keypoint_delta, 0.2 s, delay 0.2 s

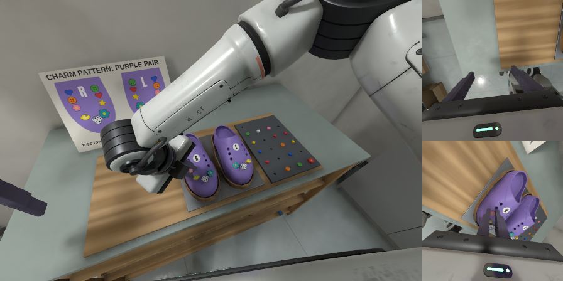R -63 408 235, 22 90 37, 56 -42 71, 13. L -390 312 77, 0 100 0, 94 0 34, 110. Base. Head -7 49. Camera 1334, 0 76 65, 100 0 0

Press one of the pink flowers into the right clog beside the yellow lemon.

R499495498505496507495504493 L500499499500500501500500501 B500500500 E500500
